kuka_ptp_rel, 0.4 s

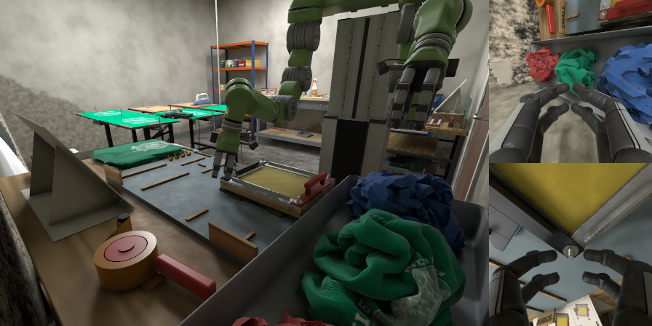R joints -8 15 25 69 125 123 97, 605 -175 67, 19 -18 -97, 70 71 0, 35, tips 18 -25 131, 18 26 131, -18 25 130, -18 -25 130. L joints 15 -16 56 104 141 132 123, 533 274 281, 64 0 -77, -77 0 -64, 3, tips 18 10 147, 18 -9 147, -18 -9 147, -18 9 147. Torso joints 748. Base. Camera 1073 334 356, -71 -62 -33, -65 76 -1

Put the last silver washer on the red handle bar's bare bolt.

R: PTP_REL {A1 0.70, A2 -1.56, A3 3.39, A4 1.23, A5 -2.58, A6 4.54, A7 -5.55}
R: GRIP(28.1)
R: SET_thumb({thumb_x 0.0, thumb_y 1.8, thumb_z -1.0})
R: SET_index({index_x 0.0, index_y -3.2, index_z -1.5})
R: SET_middle({middle_x 0.0, middle_y -2.1, middle_z -0.7})
R: SET_ring({ring_x 0.0, ring_y 2.1, ring_z -0.7})
